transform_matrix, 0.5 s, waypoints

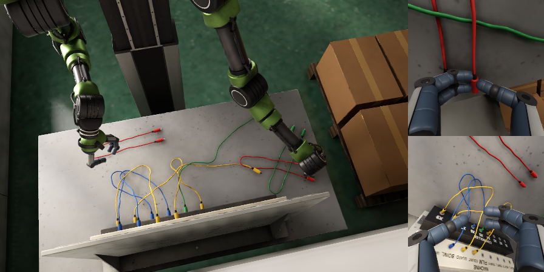R 314 -198 1060, 19 18 -96, -70 71 0, 24, tips 0 -21 129, 12 20 131, -12 21 131. L 445 587 863, 11 19 -98, -86 52 0, 4, tips 0 9 126, 12 -13 130, -12 -12 131. Base. Camera 737 67 2153, -37 7 -93, 19 98 0
right matrix: -0.684 -0.704 0.191 0.314 -0.679 0.711 0.184 -0.198 -0.265 -0.004 -0.964 1.060; gripper: 0.024; thumb: 0.000 -0.021 0.129; index: 0.012 0.020 0.131; middle: -0.012 0.021 0.131
left matrix: -0.503 -0.857 0.114 0.445 -0.836 0.515 0.189 0.587 -0.221 0.000 -0.975 0.863; gripper: 0.004; thumb: 0.000 0.009 0.126; index: 0.012 -0.013 0.130; middle: -0.012 -0.012 0.131
base: 0.000 0.000 0.000

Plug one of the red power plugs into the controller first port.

right matrix: -0.684 -0.704 0.192 0.313 -0.679 0.711 0.185 -0.199 -0.267 -0.004 -0.964 1.060; index: 0.012 0.021 0.131
left matrix: -0.588 -0.799 0.130 0.428 -0.779 0.602 0.174 0.554 -0.217 0.001 -0.976 0.961; gripper: 0.000; thumb: 0.000 -0.006 0.116; index: 0.012 0.001 0.122; middle: -0.012 0.003 0.122
